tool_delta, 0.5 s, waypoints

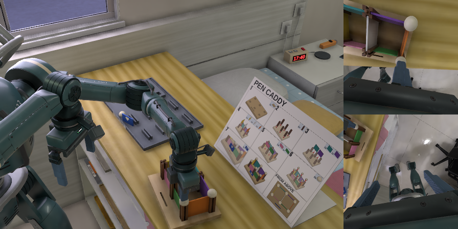R -220 648 664, 0 100 0, -37 0 -93, 110. L 39 861 749, 2 100 -1, 35 -2 -94, 0. Base. Camera 980, 0 60 80, 100 -1 0

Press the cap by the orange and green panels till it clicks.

R503500501500500500500 L501495487502499500500 B500500500
